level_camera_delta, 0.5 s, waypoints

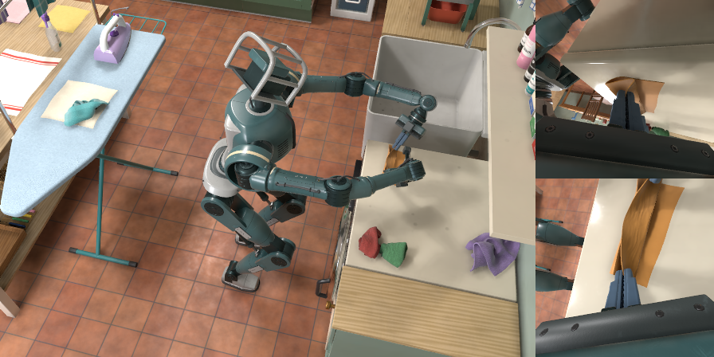R 474 1576 1232, -18 85 50, 98 10 19, 2. L 521 1575 1390, -53 72 -45, 73 12 -67, 2. Base. Camera 2458, 0 79 61, 100 0 0

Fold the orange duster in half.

R501486499496523497498 L498486501503472494498 B500500500
